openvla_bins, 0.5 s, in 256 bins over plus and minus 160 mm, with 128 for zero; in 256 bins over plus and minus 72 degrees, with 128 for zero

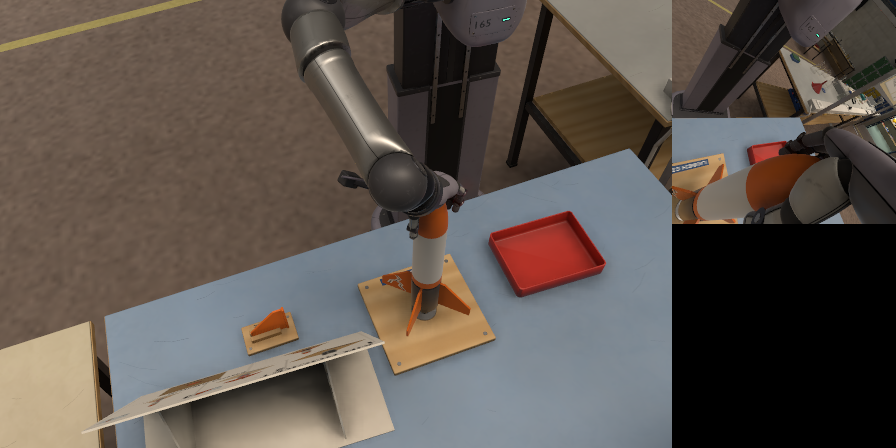R 140 -12 887, 8 60 80, 65 -64 42, 63, tips 13 1 105, 18 76 106, 3 77 105, -10 77 102. Base. Camera 1780, -8 -59 -80

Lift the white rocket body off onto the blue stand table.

130 128 128 137 191 212 199 128 128 128 128 128 128 128 128 128 128 128 128 128 128 128
